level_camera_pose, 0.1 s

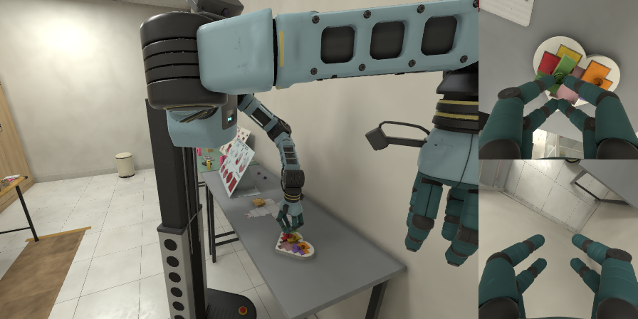R 240 176 224, 1 100 0, 61 0 79, 34, tips 19 -25 131, 19 25 131, -19 25 131, -19 -24 131. L 199 545 738, -1 100 1, 71 1 -70, 9, tips 18 14 130, 19 -12 131, -19 -6 130, -19 5 130. Base. Camera 615, 0 32 95, 100 0 0
R560544306501600500561500579034t500500500i500500500m500500500r500500500 L550636434499600501571501430009t500500500i500500500m500500500r500500500 B500500500

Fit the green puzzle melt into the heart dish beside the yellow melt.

L550639425500600500578500437000t500488495i500520490m500518490r500482490
